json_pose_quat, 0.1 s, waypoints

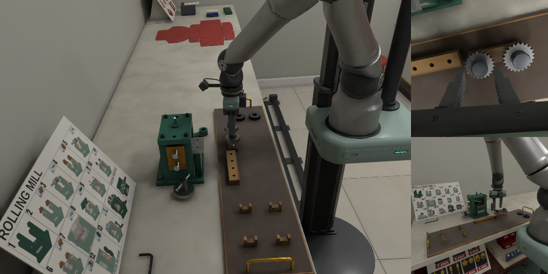R 12 -380 106, 0 0 -100, -99 13 0, 40. Base. Camera 973 -439 718, -83 -3 -56, 1 100 -7
{"arm": {"position": [0.012, -0.380, 0.106], "rotation": [0.001, -0.660, 0.751, 0.000], "gripper": 0.040}, "base": [0.000, 0.000, 0.000]}

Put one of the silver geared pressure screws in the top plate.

{"arm": {"position": [0.012, -0.380, 0.093], "rotation": [0.001, -0.657, 0.754, 0.000]}}
